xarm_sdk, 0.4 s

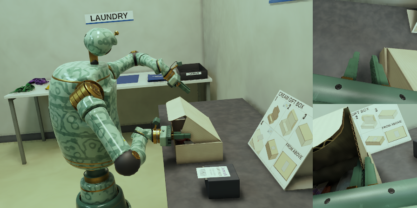R 463 -156 128, 100 -9 -3, -9 -99 -9, 3. L 514 258 230, 71 0 -70, -10 -99 -10, 24. Base. Camera 347 -1405 638, -1 96 -27, 100 -1 -8
right.set_servo_cartesian([463.4, -155.7, 128.5, -105.2, -84.5, -79.9])
right.set_gripper_position(23)
left.set_servo_cartesian([514.1, 258.0, 230.4, -172.1, -44.9, -11.3])
left.set_gripper_position(182)
base.move(0.0, 0.0, 0.0)

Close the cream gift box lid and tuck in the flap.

right.set_servo_cartesian([463.7, -156.5, 127.7, -107.9, -84.2, -77.5])
right.set_gripper_position(36)
left.set_servo_cartesian([527.4, 233.4, 248.5, -177.2, -27.5, -6.4])
base.move(-0.1, 0.0, 0.0)
